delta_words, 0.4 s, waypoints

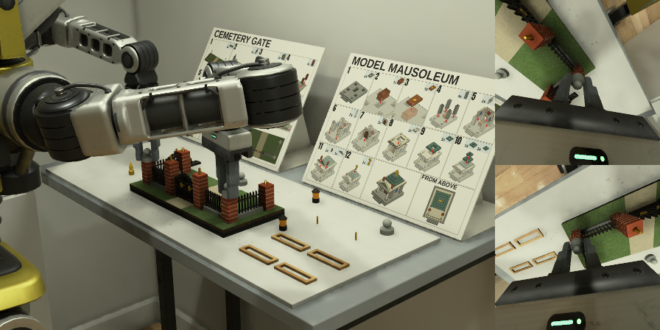R -52 528 1366, 0 100 0, -48 0 87, 25. L -228 529 1584, 0 100 0, -97 0 23, 24. Base. Camera 618, -1 33 94, 100 3 0

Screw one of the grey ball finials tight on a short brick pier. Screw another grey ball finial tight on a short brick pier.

R down 2 cw 23 close 25 L down 2 away 1 cw 30 close 24 B500500500
